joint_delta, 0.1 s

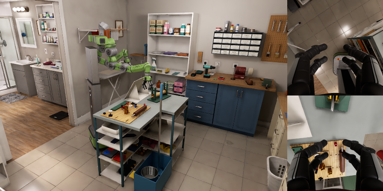R joints 55 5 70 29 38 -125 48, 350 -634 200, -4 -12 -99, 49 -87 8, 36, tips 19 -26 147, 18 26 146, -18 26 146, -18 -26 147. L joints 1 -33 86 71 126 140 -145, 484 201 266, 26 0 -97, 0 -100 0, 38, tips 18 27 147, 18 -27 147, -18 -28 147, -18 27 147. Torso joints 814. Base. Camera -668 -2449 896, 44 83 -35, 88 -47 1

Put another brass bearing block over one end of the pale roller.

R562482478524476520407501t500500499i500500500m500500500r500500499 L500501499500500500500499t500500500i500501500m500500500r500500500 B500500500
